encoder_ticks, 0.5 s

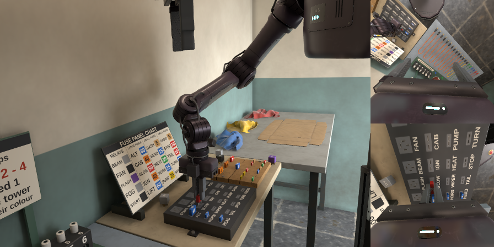R joints 31 29 -57 75 -68 -45 59, 431 -152 73, 0 0 -100, -80 61 0, 8. L joints 132 23 -121 95 -75 37 156, 499 116 515, 0 0 -100, 0 100 0, 110. Torso joints 928. Base. Camera 578 645 498, -14 -96 -24, -99 16 -5
2404,2376,1400,2900,1270,1535,2717,8,3554,2309,676,3129,1193,2470,3827,110,928,0,0,2048

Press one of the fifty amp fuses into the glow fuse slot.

2402,2372,1393,2885,1291,1538,2700,0,3554,2309,675,3129,1193,2470,3827,110,928,0,0,2048
